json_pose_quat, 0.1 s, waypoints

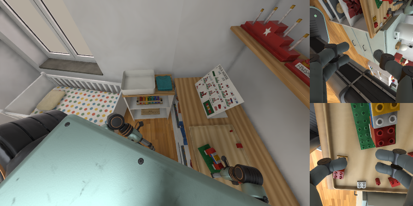R 250 -343 102, 1 0 -100, 56 -83 1, 41, tips 0 -30 129, 12 28 130, -12 29 130. L 192 93 272, -10 -72 -68, -3 -68 73, 39, tips 0 29 146, 12 -28 147, -12 -28 147. Base. Camera 115 26 868, 50 21 -84, 39 -92 0
{"right": {"position": [0.250, -0.343, 0.102], "rotation": [0.003, 0.955, 0.295, 0.002], "gripper": 0.041, "thumb": [0.000, -0.030, 0.129], "index": [0.012, 0.028, 0.130], "middle": [-0.012, 0.029, 0.130]}, "left": {"position": [0.192, 0.093, 0.272], "rotation": [0.397, 0.916, -0.034, -0.038], "gripper": 0.039, "thumb": [0.000, 0.029, 0.146], "index": [0.012, -0.028, 0.147], "middle": [-0.012, -0.028, 0.147]}, "base": [0.000, 0.000, 0.000]}

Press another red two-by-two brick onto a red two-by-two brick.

{"right": {"position": [0.157, -0.360, 0.057], "rotation": [-0.001, 0.970, 0.245, 0.001], "middle": [-0.012, 0.029, 0.131]}, "left": {"index": [0.012, -0.028, 0.146], "middle": [-0.012, -0.028, 0.146]}, "base": [0.000, 0.000, 0.001]}
